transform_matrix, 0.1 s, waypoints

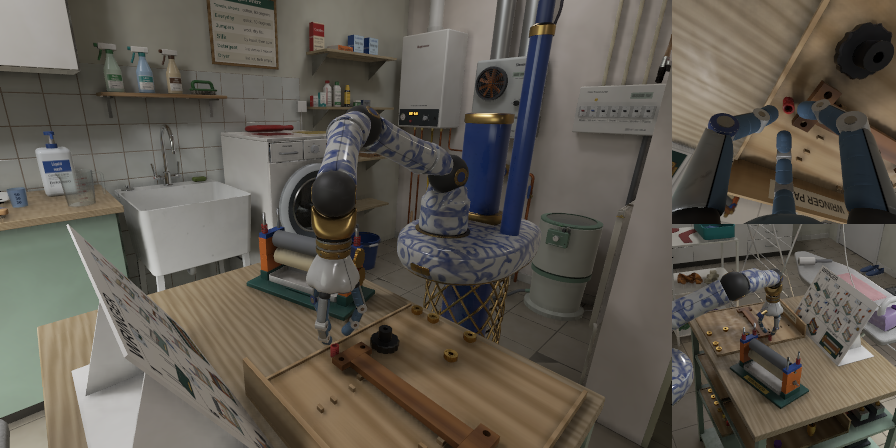R 619 109 64, 0 -1 -100, 7 100 -1, 27, tips 0 -16 147, 22 12 147, -21 12 147. Base. Camera 1005 517 444, -66 -69 -30, -72 69 1
matrix: -0.998 0.066 0.004 0.619 0.066 0.998 -0.010 0.109 -0.004 -0.010 -1.000 0.064; gripper: 0.027; thumb: 0.000 -0.016 0.147; index: 0.022 0.012 0.147; middle: -0.021 0.012 0.147
base: 0.000 0.000 0.000

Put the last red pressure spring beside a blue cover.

matrix: -0.998 0.064 0.002 0.619 0.064 0.998 -0.007 0.109 -0.003 -0.007 -1.000 0.037; index: 0.021 0.012 0.147
